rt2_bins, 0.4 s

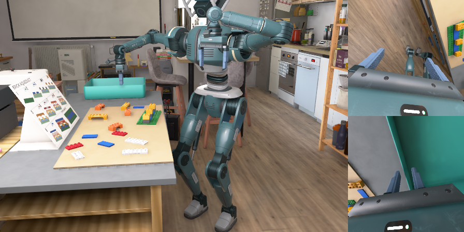R 232 -545 108, 1 0 -100, -73 -68 -1, 30. L 401 273 302, 1 -1 -100, 0 -100 1, 110. Base. Camera 1563 1039 487, -73 -62 -29, -65 76 -2

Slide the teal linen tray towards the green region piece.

0 128 129 109 128 128 128 207 128 128 128 128 128 128 0 128 128 128
